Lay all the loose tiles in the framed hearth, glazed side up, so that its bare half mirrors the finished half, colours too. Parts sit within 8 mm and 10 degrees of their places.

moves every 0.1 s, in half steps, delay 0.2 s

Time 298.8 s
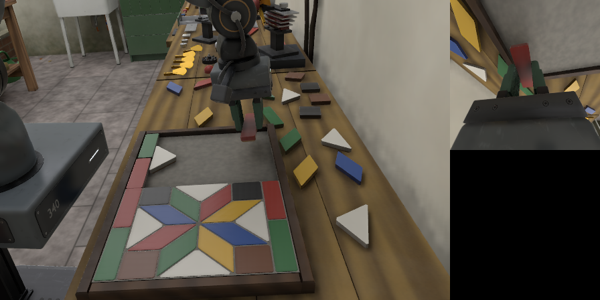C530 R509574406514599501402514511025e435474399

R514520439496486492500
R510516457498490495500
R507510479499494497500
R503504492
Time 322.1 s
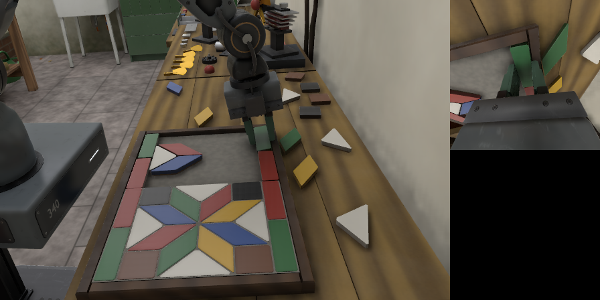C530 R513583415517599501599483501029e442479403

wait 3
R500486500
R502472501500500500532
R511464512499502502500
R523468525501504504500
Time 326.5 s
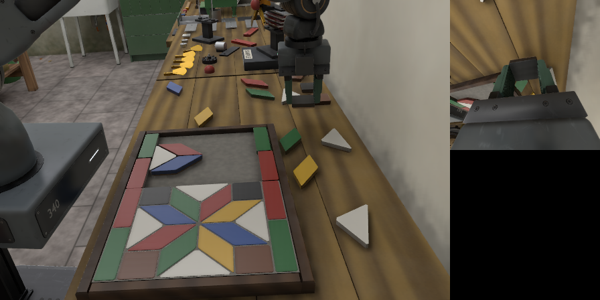C530 R533575434504600501599496490044e454493410

R443498408499496497500
R441498408499496497500
R441498408499494497500
R443498408499494497500
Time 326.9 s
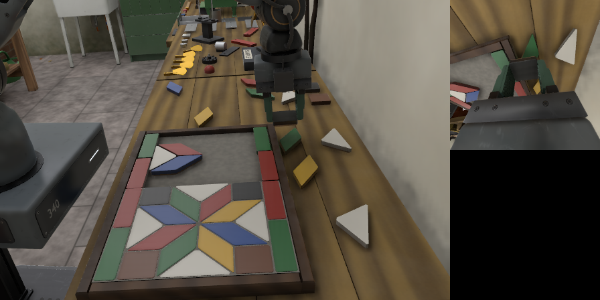C530 R523575416507600501600493494044e447483403

R447504414499496497500
R451514422499496497500
R460518438499494497500
R470518452
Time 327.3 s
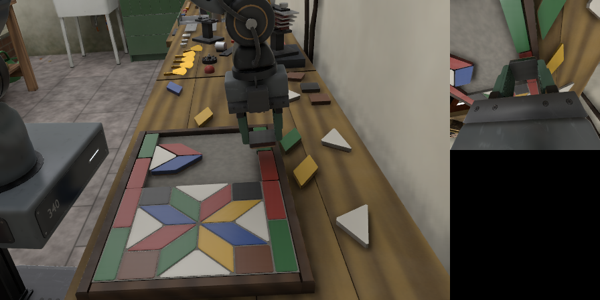C530 R511575397509600501600491498044e438476395

R481514470501498498500
hold
R499500497
hold
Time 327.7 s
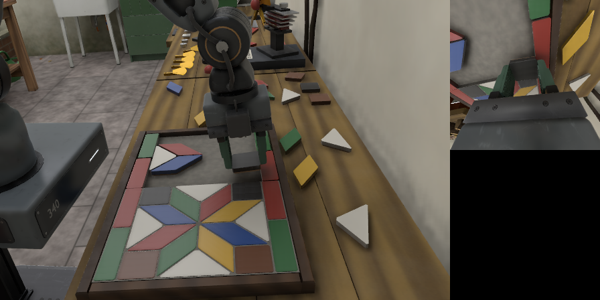C530 R504579386511599501599489501044e435474391

hold
R500502500
R500506500
R500510500497498501500
R500512500
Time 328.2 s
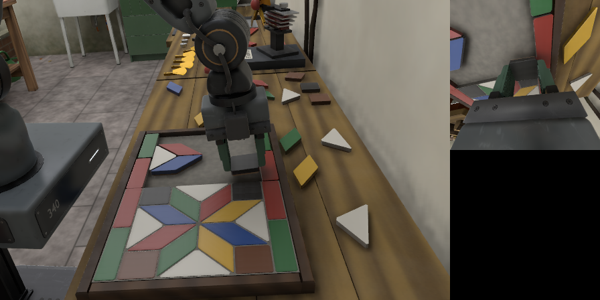C530 R504579386511599501599489501044e435474391

R502512501500500500500
R500512500
R501510498
R501510496500500500510
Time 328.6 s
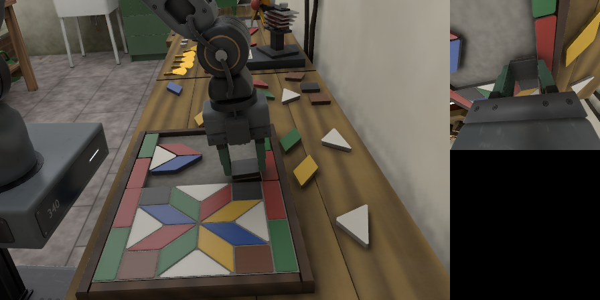C530 R504581386511599500599489501044e436475391

R503508497500500500504
hold
hold
hold
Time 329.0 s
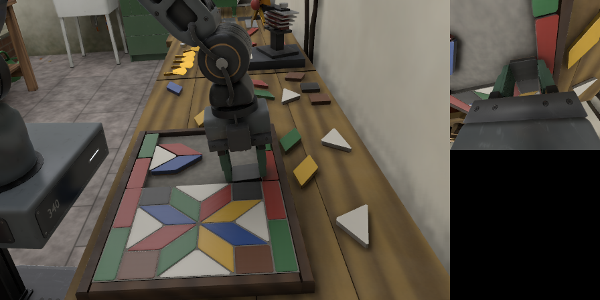C530 R505583386511599501599489501044e438476391

hold
hold
hold
R500484500
R501470503500500500510
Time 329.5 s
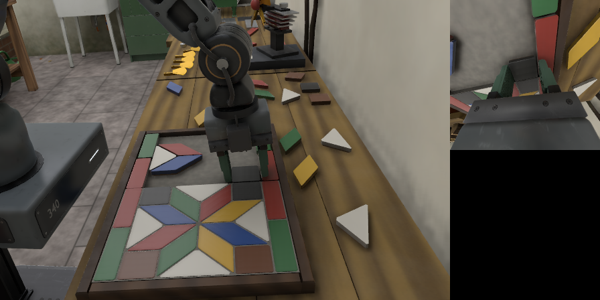C530 R505583386511599500599489501048e438476391

R515464512499498502500
R533470522499496504500
R553484535499494504500
R569496547501494504500
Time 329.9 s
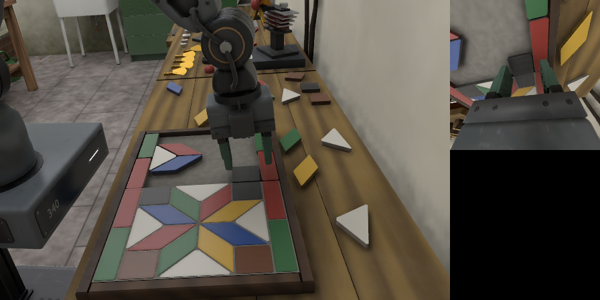C530 R508577388510600500599490502058e437475392

R582504556501494504500
R589502560501494504500
R592502563501494504500
R591504563501494504500
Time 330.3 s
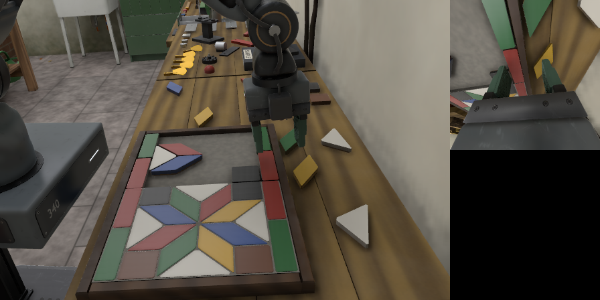C530 R521576397507600500600493506058e445481395

R582510556501492504500
R572516548499492504500
R555520538499494504500
R539518528
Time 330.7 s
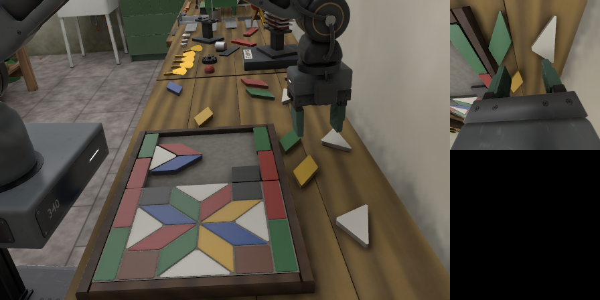C530 R541578411502600500599498512058e461500402

R521510513502498501500
R507504504
hold
hold
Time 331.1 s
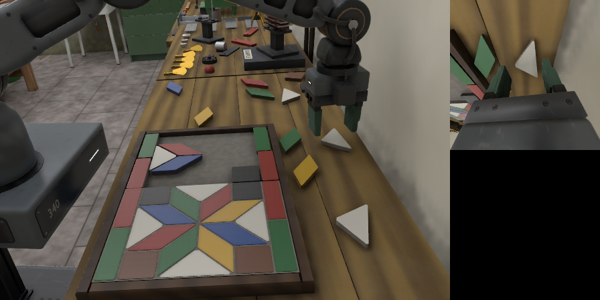C530 R546581415501600501599499514058e465508404

R502510501
R502522501500500500488
R502526501
R500522500
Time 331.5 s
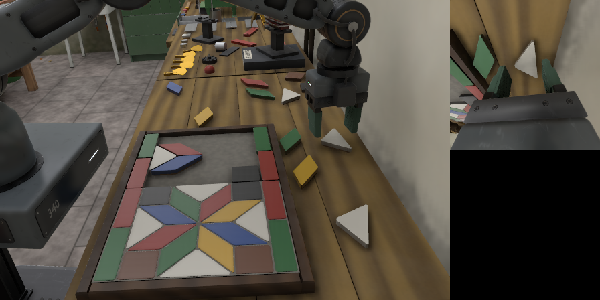C530 R546582415501600501599499514058e465508404

R501512498
hold
hold
R500500500500500500490
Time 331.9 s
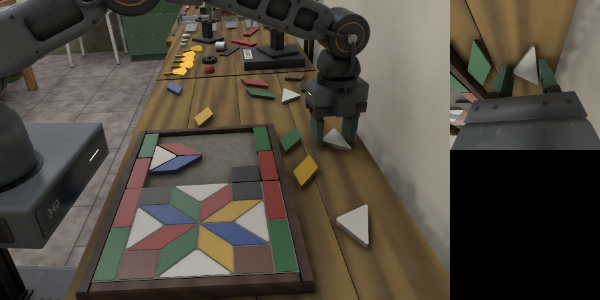C530 R546586415501600501599499514046e466510404

hold
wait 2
R500498500500500500493
R500480500500500500504
R498460499
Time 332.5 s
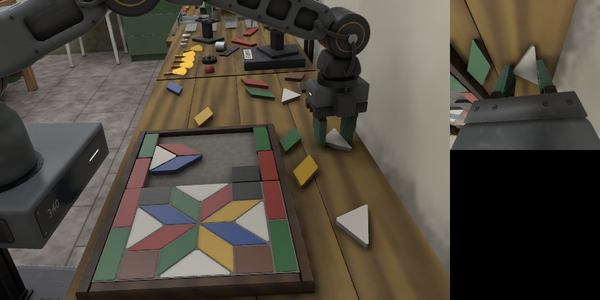C530 R546586415501600501599499514041e466510404

R484448497501502498500
R467450491499504497500
R448464486499506496500
R430484482499506496500
